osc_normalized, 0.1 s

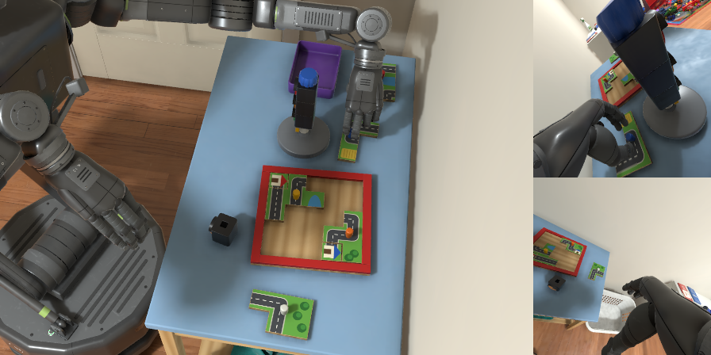R 402 -122 283, 0 0 -100, 100 0 0, 96, tips 15 -12 123, 21 106 124, 4 106 125, -13 107 122, -28 104 102. L 598 418 53, 0 -1 -100, -35 94 -1, 30, tips 15 -24 125, 24 -69 125, 6 -69 125, -10 -41 66, -21 -39 59. Base. Camera 868 -474 1162, -27 50 -82, 88 48 1

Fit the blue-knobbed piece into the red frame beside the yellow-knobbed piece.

[0.000, 0.000, 0.000, 0.000, 0.000, 0.000, -1.00, 0.000, 0.000, 0.000, 0.000, 0.000, 0.000, 0.000, 0.000, 0.000, 0.000, 0.000, 0.000, 0.000, 0.000, 0.000, 0.000, 0.000, 0.000, 0.000, 0.000, 0.000, 0.38, 0.000, 0.000, 0.000, 0.000, 0.000, 0.000, 0.000, 0.000, 0.000, 0.000, 0.000, 0.000, 0.000, 0.000, 0.000, 0.000, 0.000, 0.000]
